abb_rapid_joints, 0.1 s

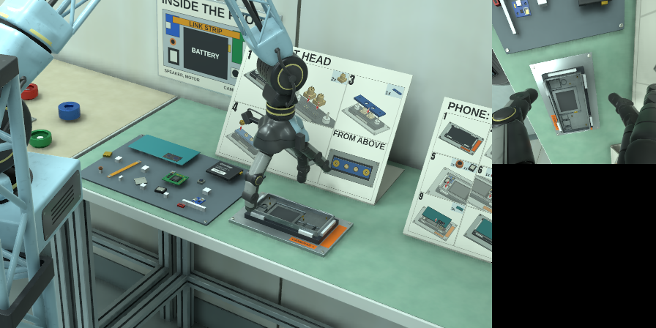R joints 27 45 -13 108 21 27 -23, 569 -384 65, 3 -2 -100, 85 -53 3, 133, tips 0 -80 176, 30 125 157, 0 76 178, -30 125 157. Torso joints 573. Camera -920 -647 975, 85 19 -49, 24 -97 3
MoveAbsJ [27.0,45.5,-12.9,108.4,21.1,26.6,-22.8], vmax, fine, tool0;
g_MoveTo 132.7;
Set_thumb [0.0,-79.8,176.0];
Set_index [30.3,124.7,157.0];
Set_middle [0.0,76.2,178.1];
Set_ring [-30.3,124.7,156.9];
Set_torso [573.2];

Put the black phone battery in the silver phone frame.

MoveAbsJ [23.1,45.8,-15.4,108.0,23.9,28.0,-15.1], vmax, fine, tool0;
g_MoveTo 118.1;
Set_thumb [0.0,-72.8,176.0];
Set_index [30.3,123.9,157.0];
Set_middle [0.0,66.2,178.1];
Set_ring [-30.3,124.8,156.8];
